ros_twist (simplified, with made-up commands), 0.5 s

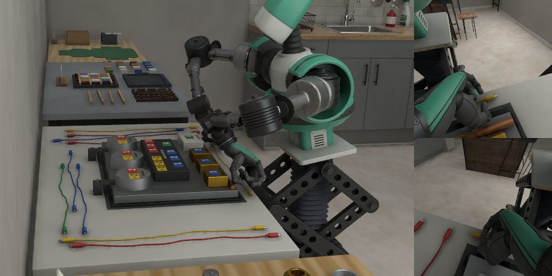R 247 -251 15, 12 -52 -84, -99 3 -15, 0, tips 17 40 106, 19 51 108, 7 44 71, -10 40 63, -21 39 57. L 255 195 19, 12 53 -84, 99 1 15, 9, tips 17 -30 106, 18 -64 108, 6 -43 75, -10 -40 67, -21 -39 60. Base. Camera 810 1820 680, -24 -93 -29, -97 24 4

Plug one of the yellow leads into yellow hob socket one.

right_twist: {linear: {x: 0.000, y: 0.000, z: 0.000}, angular: {x: 0.00, y: 0.00, z: 0.00}}
right_gripper: {position: 0.009}
right_thumb: {thumb_x: 0.000, thumb_y: -0.026, thumb_z: 0.003}
right_index: {index_x: -0.004, index_y: 0.033, index_z: 0.003}
right_middle: {middle_x: 0.000, middle_y: 0.001, middle_z: 0.005}
right_ring: {ring_x: 0.000, ring_y: -0.001, ring_z: 0.005}
right_little: {little_x: -0.001, little_y: 0.002, little_z: 0.002}
left_twist: {linear: {x: 0.000, y: 0.000, z: 0.000}, angular: {x: 0.00, y: 0.00, z: 0.00}}
left_gripper: {position: 0.009}
left_thumb: {thumb_x: 0.000, thumb_y: 0.000, thumb_z: 0.000}
left_index: {index_x: 0.000, index_y: 0.000, index_z: 0.000}
left_middle: {middle_x: 0.000, middle_y: 0.000, middle_z: 0.000}
left_ring: {ring_x: 0.000, ring_y: 0.000, ring_z: 0.000}
left_little: {little_x: 0.000, little_y: 0.000, little_z: 0.000}
cmd_vel: {linear: {x: 0.000, y: 0.000}, angular: {z: 0.000}}
